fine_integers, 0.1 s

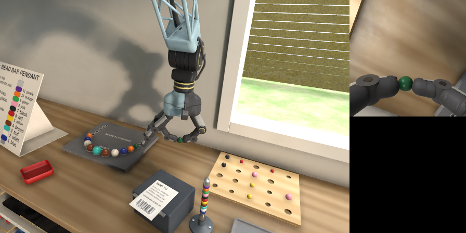R 809 -28 98, -1 3 -100, -47 88 3, 14, tips 0 -22 158, 30 111 167, 0 15 160, -30 111 168. Camera 277 -290 480, 79 42 -44, 48 -87 3
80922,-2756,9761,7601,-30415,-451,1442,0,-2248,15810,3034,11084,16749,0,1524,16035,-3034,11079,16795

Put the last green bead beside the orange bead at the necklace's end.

80478,2806,9871,7087,-30541,-459,7,0,-2022,15716,3034,11075,16757,0,1258,15846,-3034,11071,16802
